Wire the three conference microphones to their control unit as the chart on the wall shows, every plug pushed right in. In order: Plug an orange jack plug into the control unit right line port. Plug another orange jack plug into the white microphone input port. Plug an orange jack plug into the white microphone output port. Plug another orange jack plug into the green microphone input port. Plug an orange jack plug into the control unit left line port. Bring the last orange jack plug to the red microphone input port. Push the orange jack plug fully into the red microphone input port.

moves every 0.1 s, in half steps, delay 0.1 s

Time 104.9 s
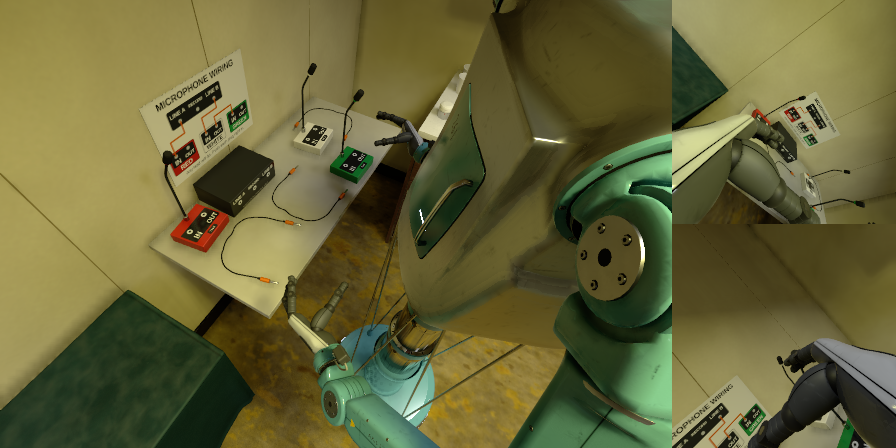C552 R542650459401501512512484598096t515488623i521606624m504606625e621599409 L500653327521492597592469477096t515512623i521394624m504394625e552605238

hold
R490500497500498500500 L501502502498500499500
R473500492499494498500 L503504505496498501500
R444500484497486495500 L504506507491494504500
R418496474497478495500 L505508510484492504500
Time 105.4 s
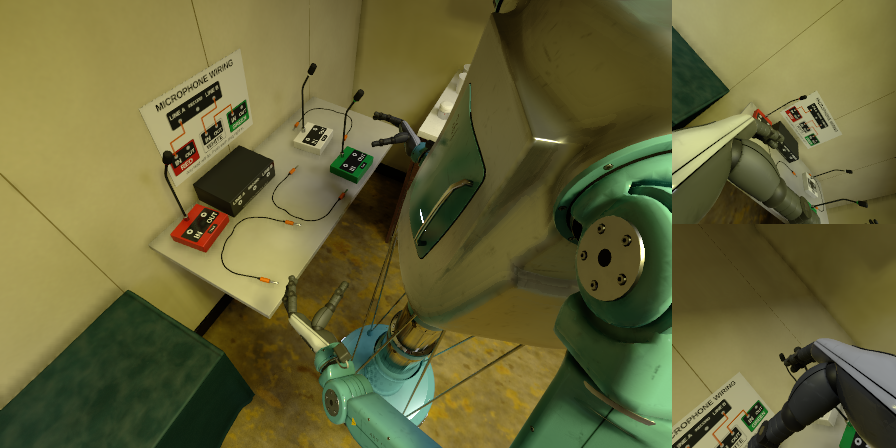C552 R534650456400503505505485599096t515488623i521606624m504606625e620600410 L501654329519498598593469481096t515512623i521394624m504394625e553605238

R401494467498474493500 L506510508480490505500
R397490461498472491500 L505512506479488506500
R400486458501472490500 L504510501479488508500
R404484457503472490500 L501508498477486508500
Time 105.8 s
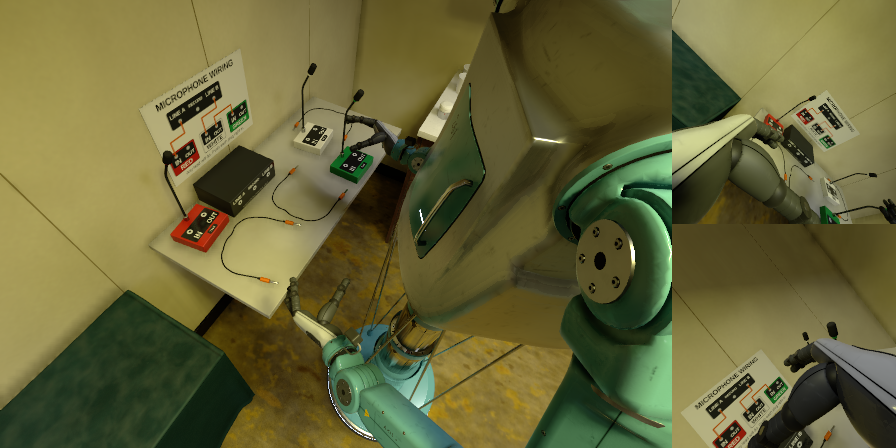C552 R513648447401509486484486598096t515488623i521606624m504606625e614602415 L501657329510514599596472494096t515512623i521394624m504394625e559605238

R408482457505474489500 L498506493477484506500
R413478456507474490500 L495506490477484506500
R419476456507474490500 L494504484477484508500
R426474455510476488500 L492502479477484508500
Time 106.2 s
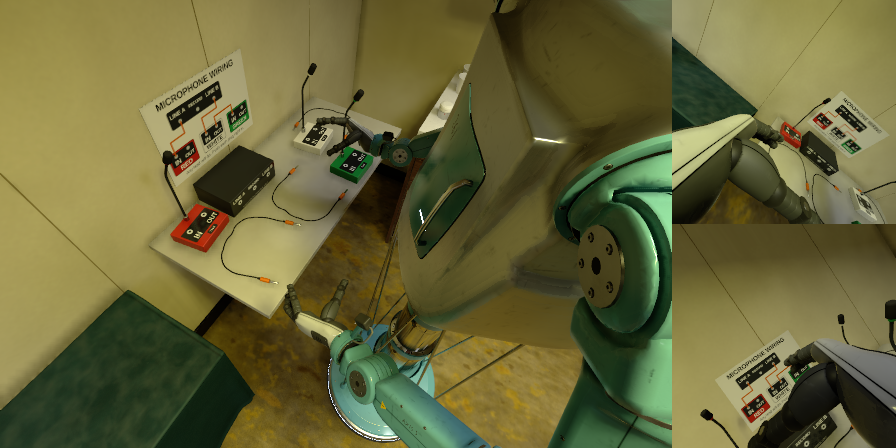C552 R497645438406516470468483593096t515488623i521606624m504606625e608604418 L500658327499528596597476508096t515512623i521394624m504394625e567605238

R429472456512476487500 L491500472475482507500
R434472456514476487500 L491498468476480505500
R439470459515478490500 L490498464476480505500
R445470461517480490500 L489494459475478507500
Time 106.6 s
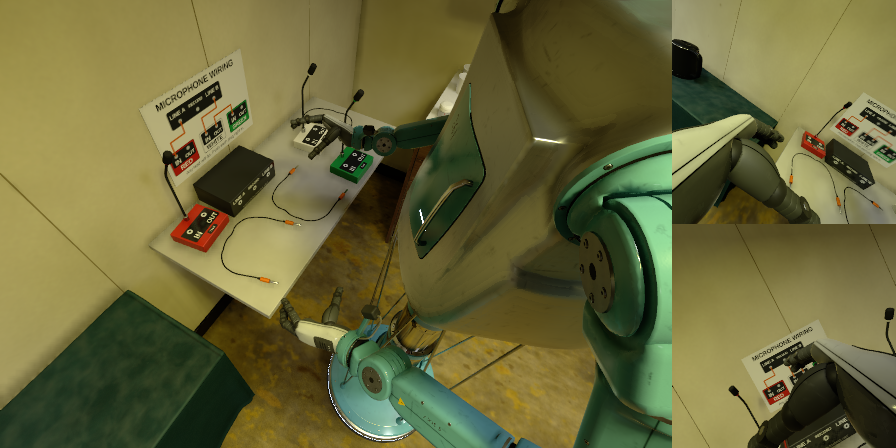C552 R483639428414528457451478584096t515488623i521606624m504606625e602606421 L497659320485545588595483524096t515512623i521394624m504394625e577604240

R448468464518482489500 L489492451473478507500
R452468465520482489500 L490490447474478505500
R455468468520484489500 L490486443474476505500e545492517
R458468471522484488500 L491484439474474505500e546490520
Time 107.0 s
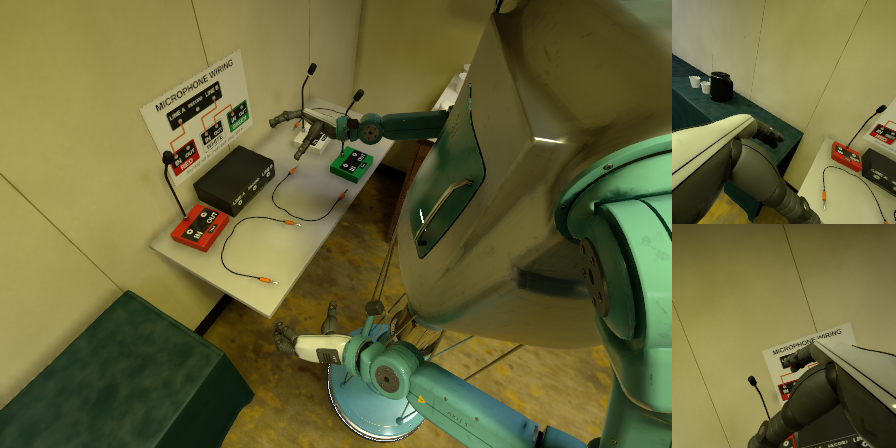C552 R473633420422540452439471574096t515488623i521606624m504606625e596608420 L495657309470560574590493542096t515512623i521394624m504394625e587602244

R464466475522486488500 L492482433473474507500e546488522
R467464478524488490500 L495478430474474505500e545488526
R470464481524490490500 L500476429474474505500e543488525
R473464484526492491500 L501476432474476503500e539488524
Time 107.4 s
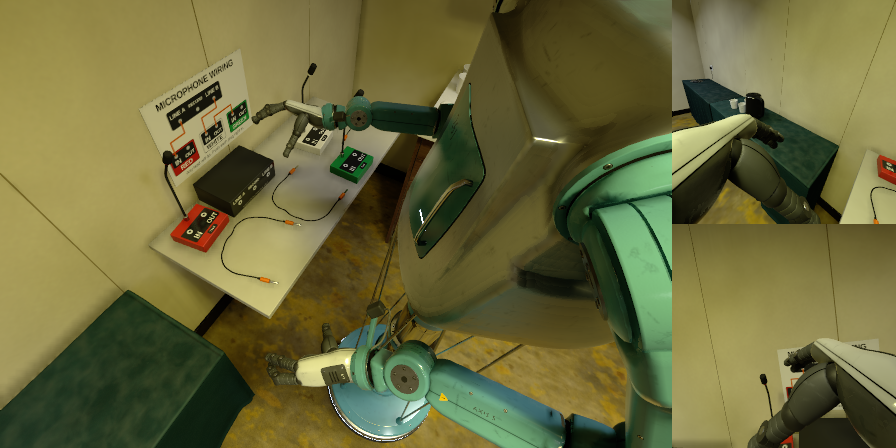C552 R466626415431556454429464561096t515488623i521606624m504606625e589610417 L494652291455572552580507560096t515512623i521394624m504394625e596600248

R476464489526494491500 L502480444479480502500e529490521
R478462491526496491500 L501484461487484502500e520494516
R481460494526496491500 L502492478493492502500e512496510
R484460497525498493500 L501496490496496501500
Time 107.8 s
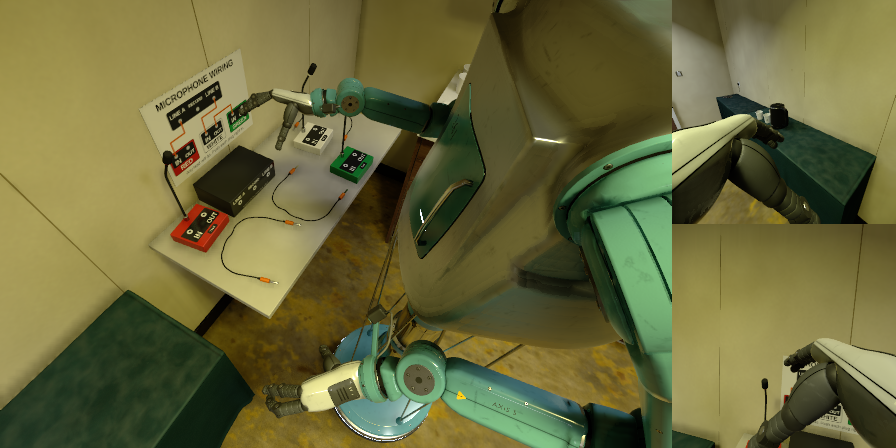C552 R462619413436567462425458552096t515488623i521606624m504606625e582612416 L494650283450576541574513566096t515512623i521394624m504394625e601598251

R489460503525500493500
R491462504523502494500 L499500502500500500500
R493468504518502495500
R497478503512502495500
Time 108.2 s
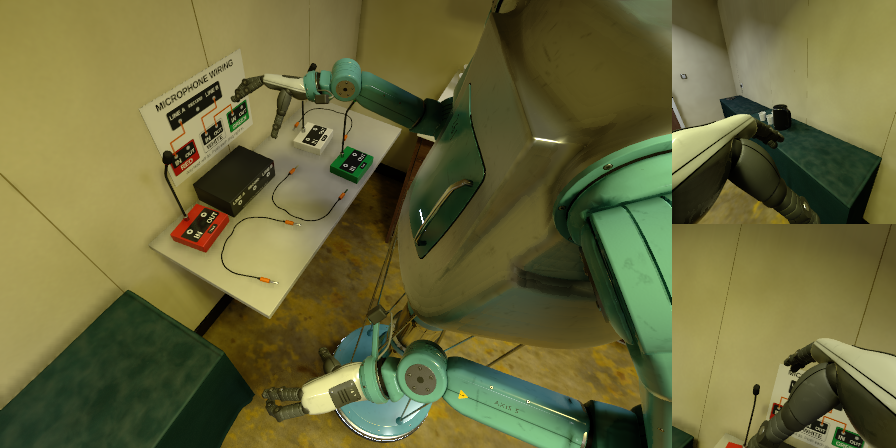C552 R460612414439575474424454545096t515488623i521606624m504606625e577612416 L494650283450576540573514566096t515512623i521394624m504394625e601598252

R499488502507500498500
R500496500
hold
hold
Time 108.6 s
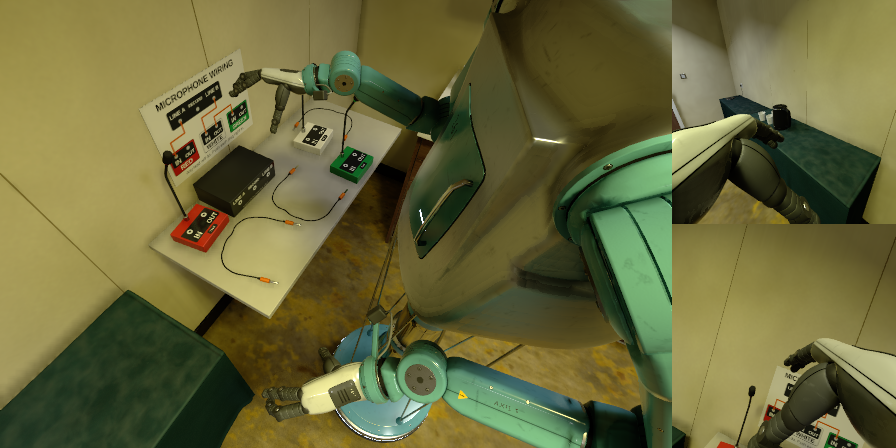C552 R460610415440576477423453544096t515488623i521606624m504606625e576612416 L494650283450576540574514566096t515512623i521394624m504394625e601598252

hold
R500502500 L500502500
R500508500e499508496 L500506500e505508512
R500514500e497516495 L500514500e510516524
R500522500e499524496 L500522500e511524526
R500528500e499530498 L500528500e510530524
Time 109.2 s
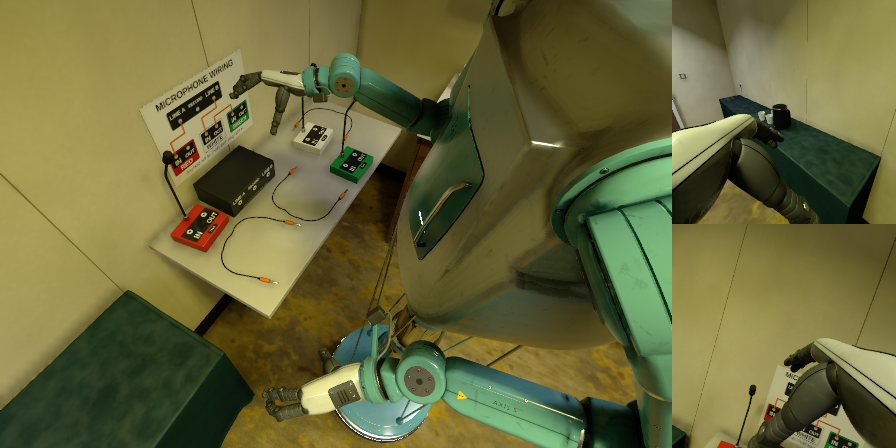C552 R460612415440576477423453544096t515488623i521606624m504606625e576614415 L494652283450576540574514566096t515512623i521394624m504394625e602601256

R500536500e499536498 L500534500e510536524
R500540500e499542498 L500540500e508540523
R500546500e501544496 L500548500e507544525
R500552500e502544494 L500554500e505546526
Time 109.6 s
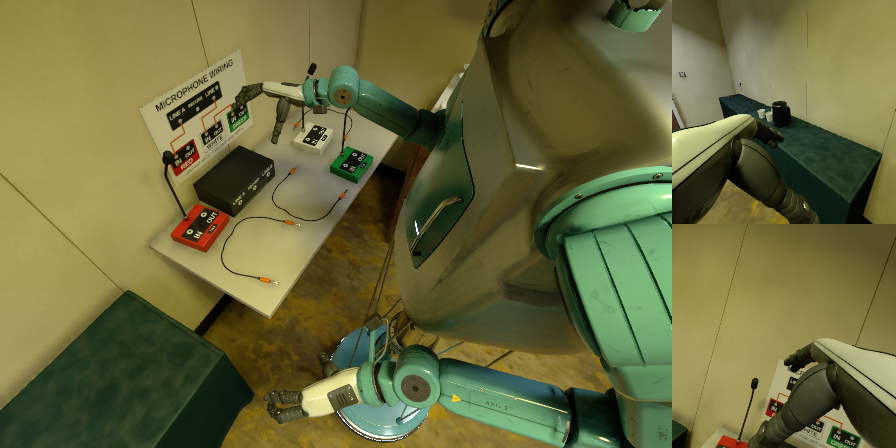C552 R460620415440576476423453544096t515488623i521606624m504606625e576623415 L494660283450576540574514566096t515512623i521394624m504394625e604609261

R500550500e501544496 L500550500e504544522
R500548500e501544498 L500546500e503542518
R500544500e498544499 L501542498e503542511
R500544500e499544498 L500544500e502542513
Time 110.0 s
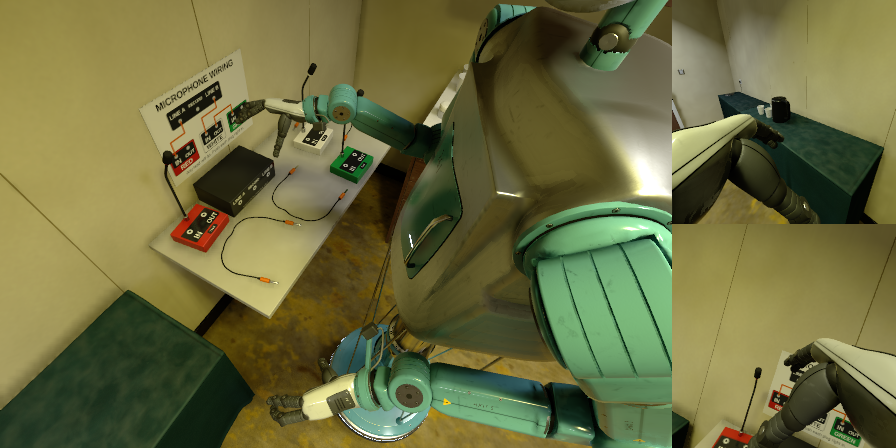C552 R460631415440576476423453544096t515488623i521606624m504606625e576632414 L494670283450576540574514566096t515512623i521394624m504394625e604619264

R500540500e498544499 L500542500e503542511
R500542500e498544499 L500542500e502542509
R500544500e498544499 L500544500e502542509
R500546500e501544498 L500546500e500542513
